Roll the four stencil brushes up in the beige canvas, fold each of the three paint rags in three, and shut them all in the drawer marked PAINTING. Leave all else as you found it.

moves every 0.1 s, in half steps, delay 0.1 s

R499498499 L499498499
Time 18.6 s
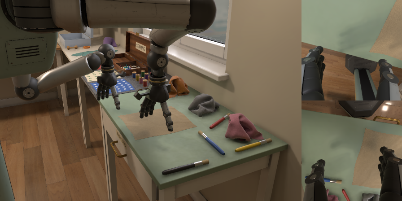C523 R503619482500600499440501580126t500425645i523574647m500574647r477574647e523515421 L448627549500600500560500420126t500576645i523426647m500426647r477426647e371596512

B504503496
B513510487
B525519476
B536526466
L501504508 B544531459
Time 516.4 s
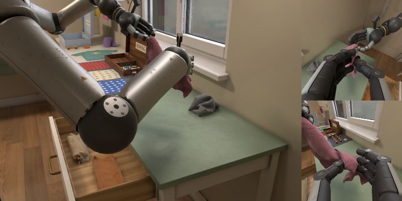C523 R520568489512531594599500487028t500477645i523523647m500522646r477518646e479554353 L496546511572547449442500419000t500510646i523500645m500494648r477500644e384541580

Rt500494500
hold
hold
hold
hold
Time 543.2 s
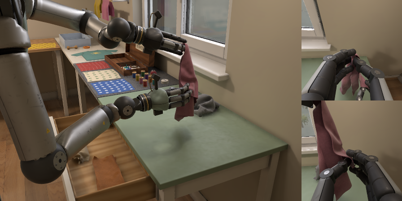C523 R527588480590492542542498409000t500491646i523497645m500508649r477499645e435593382 L524551497592530524525500403000t500509645i523500645m500493649r477500644e428538557

R487486490499472506500 L473498519501526498500e398608514
R485484489497474505500 L473498519501524498500
R487482490497474505500 L473500519499524497500
R489480491497472505500 L474500522499524497500
R488480493497472505500 L475502520500524500500
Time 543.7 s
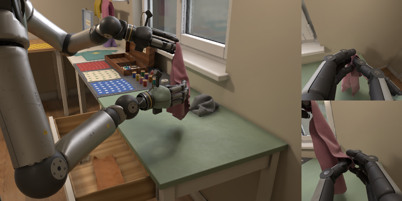C523 R524584477577498563563499423000t500491646i523497645m500508649r477499645e442586362 L517552501596529502502500400000t500509645i523500645m500493649r477500644e402563560

R487480495494474506500 L474502517501522503500
R487478495492476507500 L474502517502522505500
R489476496490476506500 L474502517502520505500
R488476498488474505500 L474502517502520505500
R487476499488474505500 L475502516503520506500
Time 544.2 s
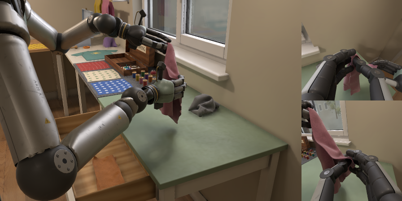C523 R520580477560508580580498440000t500491646i523497645m500508649r477499645e452574348 L510552506593532483482500402000t500509645i523500645m500493649r477500644e390562566

R488474498490476506500 L475502516503520506500
R488472498490476506500e543442474 L475504516502518505500
R487472499487476507500 L474502517502518505500
R487474499487476507500 L475502516502520505500
R487474499489474507500 L475504516502520505500
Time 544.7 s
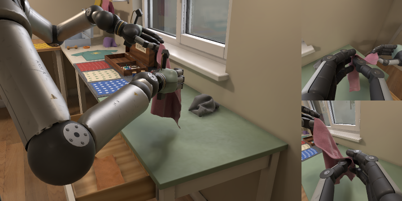C523 R517573476540520589591497459000t500491646i523497645m500508649r477499645e463559340 L503554510587538468465501406000t500509645i523500645m500492649r477500644e383554574

R488472498490474506500 L477504517502520505500
R489472499488476505500 L478502515502520505500
R489472499485478506500 L480502511503518506500
R490470497484478505500 L480504512503518506500
R491468495482480504500 L482504508505518507500
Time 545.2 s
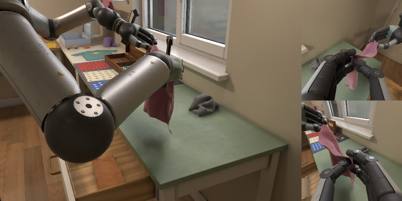C523 R514567476519533593598499480000t500491646i523497645m500508649r477499645e471548338 L498555514578543454449501414000t500509645i523500645m500492649r477500644e378548578

R493466496480482503500 L482504508507516508500
R493466496478482502500 L483504506507516508500
R493468496480482503500 L485506506506516510500
R493474496483484502500 L488504505505514507500
R496480495487490502500 L492500502504510505500
